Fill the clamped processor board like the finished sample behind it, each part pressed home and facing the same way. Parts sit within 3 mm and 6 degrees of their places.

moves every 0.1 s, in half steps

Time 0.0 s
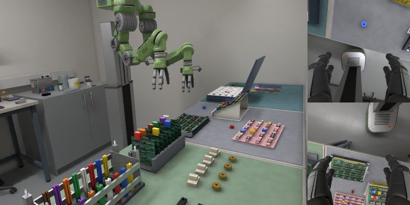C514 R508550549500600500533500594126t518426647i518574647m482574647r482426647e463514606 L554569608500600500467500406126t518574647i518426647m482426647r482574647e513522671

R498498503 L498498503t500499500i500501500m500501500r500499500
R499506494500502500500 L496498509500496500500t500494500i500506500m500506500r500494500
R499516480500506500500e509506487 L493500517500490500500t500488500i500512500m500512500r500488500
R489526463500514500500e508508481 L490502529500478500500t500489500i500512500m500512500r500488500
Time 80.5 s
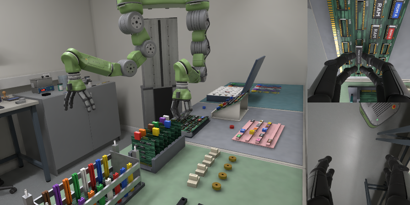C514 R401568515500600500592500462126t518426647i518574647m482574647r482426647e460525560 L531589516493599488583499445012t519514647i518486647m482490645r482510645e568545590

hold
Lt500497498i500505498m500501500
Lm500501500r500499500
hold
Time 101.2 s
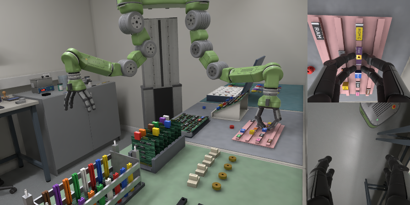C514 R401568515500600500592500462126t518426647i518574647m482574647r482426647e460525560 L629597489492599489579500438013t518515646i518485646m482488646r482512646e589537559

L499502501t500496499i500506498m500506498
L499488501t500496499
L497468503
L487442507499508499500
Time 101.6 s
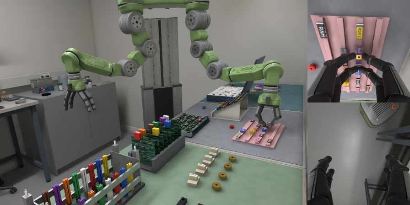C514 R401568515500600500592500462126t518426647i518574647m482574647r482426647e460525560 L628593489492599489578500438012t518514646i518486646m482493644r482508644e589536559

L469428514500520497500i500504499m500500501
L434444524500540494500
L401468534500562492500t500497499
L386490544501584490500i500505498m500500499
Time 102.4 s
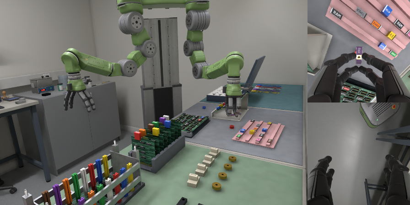C514 R401568515500600500592500462126t518426647i518574647m482574647r482426647e460525560 L590583505498600497479497402012t518514646i518486646m482493645r482507645e572538578

L401500565508610494500t500496499i500505499r500500499
L408500569507610496500t500497499m500499500r500501500
L412500571508610497500i500504498
L418500574510610499500t500498499i500504499m500498501r500502501
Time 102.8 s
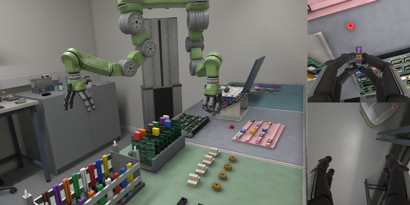C514 R401568515500600500592500462126t518426647i518574647m482574647r482426647e460525560 L570583519502600503415503447012t518514647i518486647m482492645r482508645e568535592

L422500575513610501500i500503499
L425500575514608503500i500504498m500499500
L427502574514606503500t500497499i500505498m500501499r500499500
L434508567513594504500t500496499i500506498m500502499
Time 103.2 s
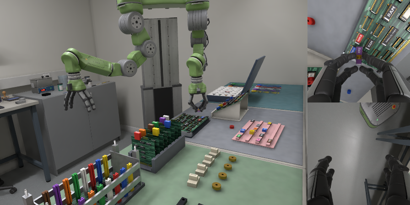C514 R401568515500600500592500462126t518426647i518574647m482574647r482426647e460525560 L555584535507599509402505521012t518514647i518486646m482492645r482509645e571530602

L442516555511578506500t500495498i500507498m500503499r500497499
L460524537508556506500
L480528520507536504500
L493520507t500496499i500505498m500500501r500499500
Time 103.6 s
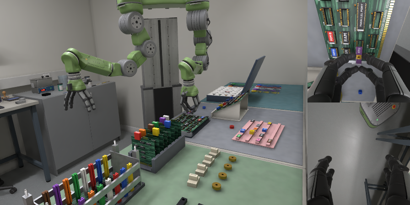C514 R401568515500600500592500462126t518426647i518574647m482574647r482426647e460525560 L548588541508599512417500555011t518514646i518486646m482493645r482508645e574529604

L499506501501504501500m500499500r500501500
Lt500497499m500499500
Li500504499m500499500
Lt500498499i500503499m500498501r500501501
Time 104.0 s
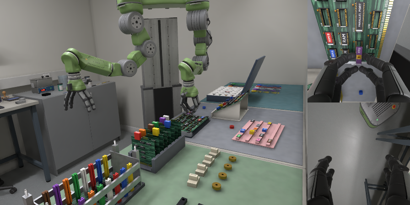C514 R401568515500600500592500462126t518426647i518574647m482574647r482426647e460525560 L548589541508599512417500555012t518514647i518486646m482492645r482509645e574529604

Lr500502501
hold
L503500500
Lt500497499
Li500504499m500501500r500499500
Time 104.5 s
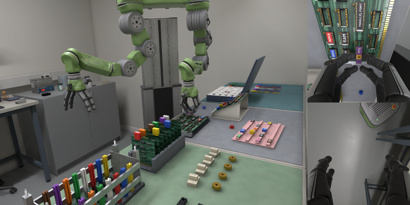C514 R401568515500600500592500462126t518426647i518574647m482574647r482426647e460525560 L548589541508599512417500555012t518514647i518486647m482491646r482510646e574529604

Lt500496499i500505498r500498499
hold
Lt500497499i500504499r500500499
Lt500498499m500499500r500501500
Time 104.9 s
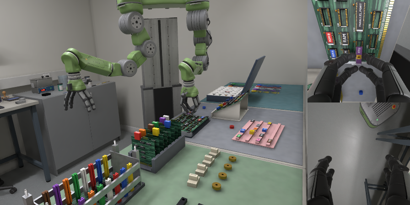C514 R401568515500600500592500462126t518426647i518574647m482574647r482426647e460525560 L548589541508599512417500555012t518514647i518486647m482492646r482509645e574529604

Li500503499
hold
Lm500499500r500501501
Lt500496499i500505498m500501499r500499500
Li500506498m500502499r500498500
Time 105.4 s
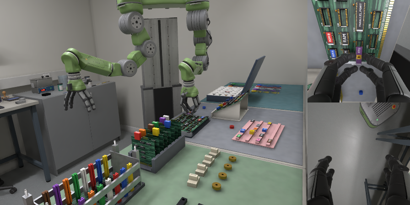C514 R401568515500600500592500462126t518426647i518574647m482574647r482426647e460525560 L548589541508599512417500555012t518514647i518486646m482491645r482510646e574529604

L499502499
L496504496
L494508494501500499500i500505499
L497510494t500497499i500504499m500499501r500501500
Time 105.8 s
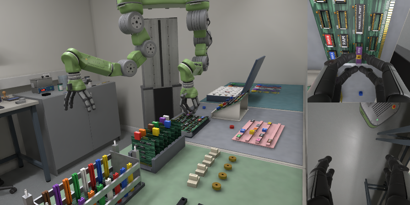C514 R401568515500600500592500462126t518426647i518574647m482574647r482426647e460525560 L547590540509599513417500555012t518514647i518486647m482492645r482508645e573530602

L499512496t500498499i500503499r500502500
L500510500m500498501
L500508500
L500506500i500503499r500501501
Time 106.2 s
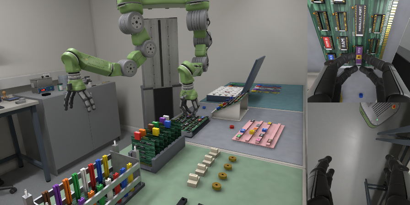C514 R401568515500600500592500462126t518426647i518574647m482574647r482426647e460525560 L547592539509599513417500555012t518514647i518486647m482491646r482510645e573531602

L501504501t500499499i500501499
L501504501t500500501i500500501m500501500r500499500
Lt500501500i500499500m500499500r500500499
Lt500502500i500498500r500501499
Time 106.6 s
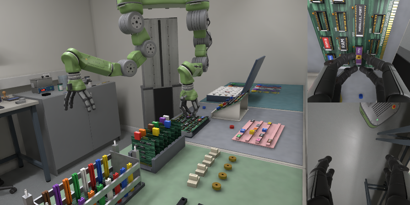C514 R401568515500600500592500462126t518426647i518574647m482574647r482426647e460525560 L547593539508599512417500555014t518515647i518485647m482491646r482510645e573531601

Lt500503500i500497500m500497500r500503500
Lt500503500i500496500m500497500r500504500
Lt500504500i500496500m500497500
Lt500504500i500496500
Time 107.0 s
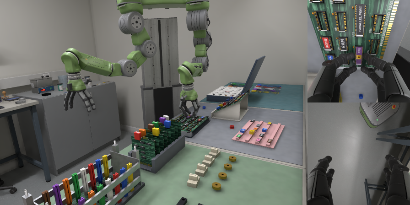C514 R401568515500600500592500462126t518426647i518574647m482574647r482426647e460525560 L547593539508599513417500555020t518518647i518482646m482487646r482513645e573531602

L500498503t500504500i500496500
L500492503m500499500r500501500
L500486500499500501500t500496500i500504500m500503500r500498501
L499484496494500503500i500505500m500503501
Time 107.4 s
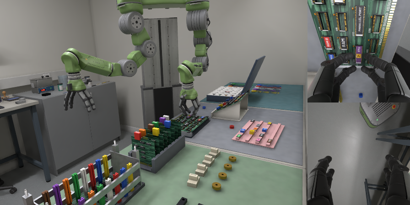C514 R401568515500600500592500462126t518426647i518574647m482574647r482426647e460525560 L546591539508599512417500555021t518519647i518481647m482488646r482513646e573531602

L496488493492500506500t500495500m500503501
L496494493489500509500t500495500i500505500m500504500r500496500
L496498493487500510500t500495500i500505500m500505500r500496500
L496502493487500510500t500495500i500505500m500505500r500496500
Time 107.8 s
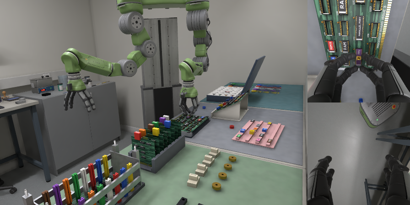C514 R401568515500600500592500462126t518426647i518574647m482574647r482426647e460525560 L545590537502600504417500555009t518512647i518487647m482492647r482510646e574531605

L499506496490500507500t500495500i500505500m500505500r500496500
L499508499t500495500i500505500m500503500r500496500
L500510500t500495500i500505500r500496500
L501512501t500496500i500505500r500496500
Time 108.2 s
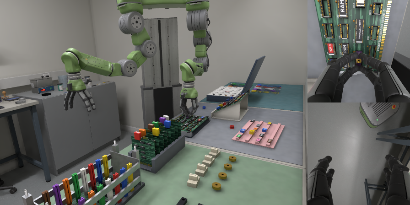C514 R401568515500600500592500462126t518426647i518574647m482574647r482426647e460525560 L545591536500600500417500555000t518507647i518492647m482494647r482508647e575532607

L501514504t500498499i500503499m500505498r500496498
L503520506t500496498i500507497m500509497r500492497
L503524506t500495498i500508497r500491497
L503528506m500509497
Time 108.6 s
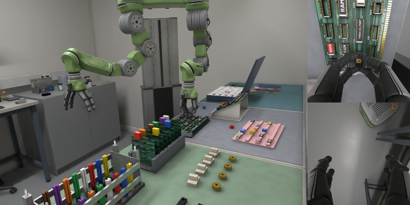C514 R401568516500600500592500462126t518426647i518574647m482574647r482426647e460525560 L545591536500600500417500555000t518506646i518493646m482494646r482507646e575532607

L503530506
hold
Lr500492497
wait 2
L503514506
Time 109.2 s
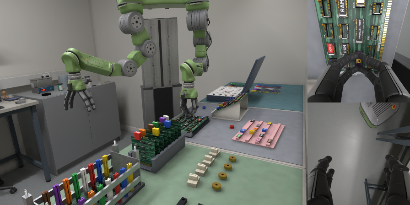C514 R401568516500600500592500462126t518426647i518574647m482574647r482426647e460525560 L545591536500600499417500555000t518505646i518493646m482495646r482506646e575532607

L507496504t500496498i500506497m500508497
L520472491501496501500t500500499i500502498m500503498r500497498
L537452472499488501500t500507500i500494500m500494500r500505500
L555460453499474501500t500512500i500489500m500488500r500511500
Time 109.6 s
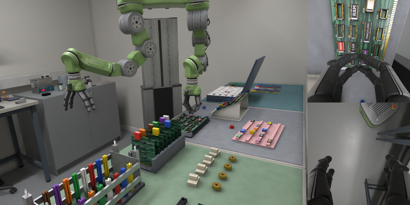C514 R401568515500600500592500462126t518426647i518574647m482574647r482426647e460525560 L548586534499600500415500552000t518507646i518492646m482494646r482507646e573531606

L569480442499456501500m500488500
L575494431499434501500t500507500r500508500
L573500429499416501500r500504500
L575500431499406501500
